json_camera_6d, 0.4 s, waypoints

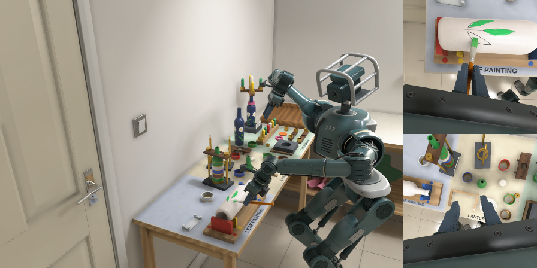R 324 -96 1828, -39 83 40, 8 -40 91, 40. L 188 276 1481, -34 76 55, 62 -26 74, 9. Base. Camera 1708, -4 -92 -38
{"right": {"position": [0.324, -0.096, 1.828], "rotation": [-0.916, -0.391, -0.090, 0.081, -0.399, 0.913], "gripper": 0.040}, "left": {"position": [0.188, 0.276, 1.481], "rotation": [-0.706, -0.596, 0.384, 0.621, -0.259, 0.740], "gripper": 0.009}, "base": [0.000, 0.000, 0.000]}

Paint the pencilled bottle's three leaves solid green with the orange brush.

{"right": {"position": [0.323, -0.096, 1.827], "rotation": [-0.912, -0.399, -0.098, 0.075, -0.397, 0.915], "gripper": 0.040}, "left": {"position": [0.186, 0.277, 1.479], "rotation": [-0.706, -0.595, 0.384, 0.621, -0.259, 0.740], "gripper": 0.000}, "base": [0.000, 0.000, 0.000]}
